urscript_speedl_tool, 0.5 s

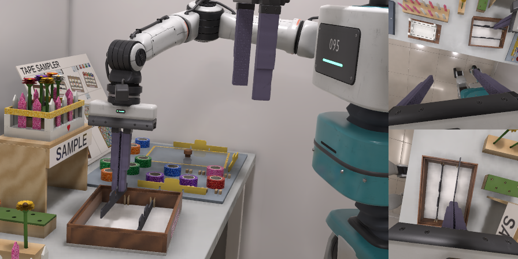R -128 378 1166, -1 100 -7, -100 0 10, 2. L 92 121 897, 0 100 0, -14 0 99, 128. Camera 458, 1 21 98, 100 -6 0

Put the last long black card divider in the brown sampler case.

speedl(in_tool([-0.019, 0.001, 0.023, 0.01, -0.02, 0.00]), a=5) # right
rq_move(255) # right
speedl(in_tool([0.000, 0.000, 0.000, 0.00, 0.00, 0.00]), a=5) # left
rq_move(0) # left
